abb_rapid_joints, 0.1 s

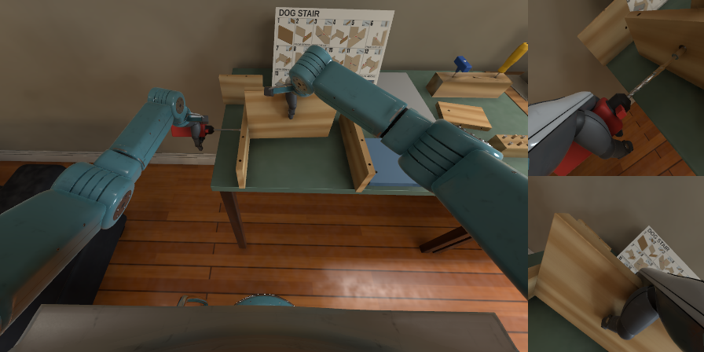R joints 73 11 -65 63 30 -68 50, 668 -71 937, 5 0 -100, 100 1 5, 11, tips 14 23 124, 21 49 125, 4 50 125. L joints 56 12 -27 47 24 -65 14, 643 229 812, -20 -5 -98, -98 -3 20, 0, tips 17 -22 125, 20 -39 107, 6 -32 88. Torso joints 323. Base. Camera 134 1 1366, 56 1 -83, 2 -100 0
T_ROB_R: MoveAbsJ [72.7,10.5,-65.2,63.2,30.4,-68.2,49.9], vmax, fine, tool0;
T_ROB_R: g_MoveTo 11.3;
T_ROB_R: Set_thumb [14.3,23.2,123.5];
T_ROB_R: Set_index [20.9,49.1,125.0];
T_ROB_R: Set_middle [4.1,49.9,125.1];
T_ROB_L: MoveAbsJ [55.9,11.8,-27.4,46.6,24.2,-65.3,14.4], vmax, fine, tool0;
T_ROB_L: g_MoveTo 0.0;
T_ROB_L: Set_thumb [17.3,-22.3,125.4];
T_ROB_L: Set_index [20.0,-39.4,107.0];
T_ROB_L: Set_middle [5.7,-31.5,88.2];
Set_torso [322.8];
Set_base [0.0,0.0,0.0];

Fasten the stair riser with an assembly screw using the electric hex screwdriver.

T_ROB_R: MoveAbsJ [73.0,9.6,-65.0,62.2,31.6,-68.8,49.5], vmax, fine, tool0;
T_ROB_R: g_MoveTo 0.0;
T_ROB_R: Set_thumb [19.5,66.9,103.6];
T_ROB_R: Set_index [17.8,21.8,108.8];
T_ROB_R: Set_middle [5.6,31.4,112.9];
T_ROB_L: MoveAbsJ [55.2,11.7,-28.0,48.3,23.1,-64.7,15.5], vmax, fine, tool0;
T_ROB_L: g_MoveTo 0.2;
T_ROB_L: Set_thumb [22.0,-43.9,122.6];
T_ROB_L: Set_index [19.8,-33.2,102.7];
T_ROB_L: Set_middle [6.2,-24.4,72.0];
Set_base [-0.1,-0.2,0.0];
